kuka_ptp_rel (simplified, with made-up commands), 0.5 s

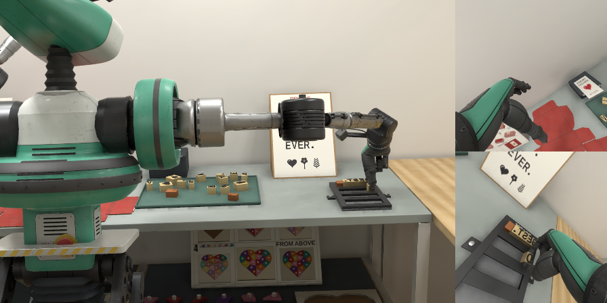R joints 78 89 -81 51 124 -50 -50, 433 -740 31, -1 -6 -100, 100 -3 -1, 11, tips 15 30 124, 15 66 125, 6 45 62, -10 42 56, -22 42 51. L joints 115 15 -55 73 58 -108 46, 587 51 401, 0 0 -100, -100 0 0, 96, tips 15 12 123, 21 -106 124, 4 -106 125, -13 -107 122, -28 -104 102. Torso joints 185. Base. Camera -1196 -367 551, 97 2 -25, 1 -100 -4

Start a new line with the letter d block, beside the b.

R: PTP_REL {A1 0.01, A2 -0.05, A3 0.01, A4 -0.10, A5 0.02, A6 -0.03, A7 -0.05}
R: GRIP(12.5)
R: SET_thumb({thumb_x -1.1, thumb_y -11.6, thumb_z 2.8})
R: SET_index({index_x -1.8, index_y 12.9, index_z 3.3})
